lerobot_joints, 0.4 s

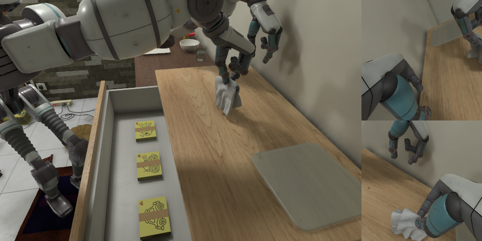R joints 140 -3 -85 47 96 -65 6, 919 269 1071, -3 4 -100, 70 72 0, 0, tips 22 49 152, 25 68 154, 9 56 79. L joints 120 44 -40 59 69 -89 -15, 937 481 1080, 1 0 -100, -94 35 0, 22, tips 21 -28 153, 22 -88 155, 9 -54 93. Torso joints 273. Camera 1126 -306 1377, -44 65 -62, 83 56 1
{"right_j1.pos": 139.8, "right_j2.pos": -3.2, "right_j3.pos": -84.7, "right_j4.pos": 46.6, "right_j5.pos": 95.6, "right_j6.pos": -65.1, "right_j7.pos": 6.4, "right_grip.pos": 0, "right_thumb_x.pos": 22.2, "right_thumb_y.pos": 48.9, "right_thumb_z.pos": 151.9, "right_index_x.pos": 25.3, "right_index_y.pos": 68.3, "right_index_z.pos": 154.1, "right_middle_x.pos": 8.8, "right_middle_y.pos": 55.6, "right_middle_z.pos": 78.7, "left_j1.pos": 119.7, "left_j2.pos": 44.0, "left_j3.pos": -39.6, "left_j4.pos": 59.2, "left_j5.pos": 68.5, "left_j6.pos": -88.9, "left_j7.pos": -15.0, "left_grip.pos": 19, "left_thumb_x.pos": 21.1, "left_thumb_y.pos": -28.3, "left_thumb_z.pos": 153.2, "left_index_x.pos": 22.1, "left_index_y.pos": -88.0, "left_index_z.pos": 155.0, "left_middle_x.pos": 9.0, "left_middle_y.pos": -54.0, "left_middle_z.pos": 93.2, "t1.pos": 273.2}

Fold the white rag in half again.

{"right_j1.pos": 139.8, "right_j2.pos": -2.9, "right_j3.pos": -84.7, "right_j4.pos": 47.2, "right_j5.pos": 95.4, "right_j6.pos": -64.9, "right_j7.pos": 6.7, "right_grip.pos": 0, "right_thumb_x.pos": 26.0, "right_thumb_y.pos": 80.9, "right_thumb_z.pos": 136.7, "right_index_x.pos": 31.0, "right_index_y.pos": 35.3, "right_index_z.pos": 137.1, "right_middle_x.pos": 8.8, "right_middle_y.pos": 55.6, "right_middle_z.pos": 78.6, "left_j1.pos": 119.7, "left_j2.pos": 44.0, "left_j3.pos": -39.6, "left_j4.pos": 59.3, "left_j5.pos": 68.5, "left_j6.pos": -88.8, "left_j7.pos": -14.9, "left_grip.pos": 19, "left_thumb_x.pos": 21.3, "left_thumb_y.pos": -28.3, "left_thumb_z.pos": 153.2, "left_index_x.pos": 21.9, "left_index_y.pos": -88.1, "left_index_z.pos": 155.0, "left_middle_x.pos": 8.9, "left_middle_y.pos": -53.9, "left_middle_z.pos": 93.2, "t1.pos": 273.2}
